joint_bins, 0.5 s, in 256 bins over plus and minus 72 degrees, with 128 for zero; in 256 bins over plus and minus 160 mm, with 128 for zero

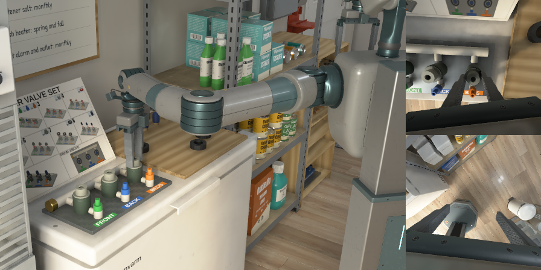R joints 112 34 -81 109 -65 103 -101, 504 -140 1162, 0 0 -100, 0 -100 0, 128. L joints 85 125 -88 107 92 -88 37, 167 745 932, 0 0 -100, 82 -57 0, 44. Torso joints 669. Base. Camera -1382 915 1691, 89 -22 -40, -23 -97 4

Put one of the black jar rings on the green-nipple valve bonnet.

128 128 128 128 128 128 128 255 125 127 137 128 131 122 132 160 128 128 128 128
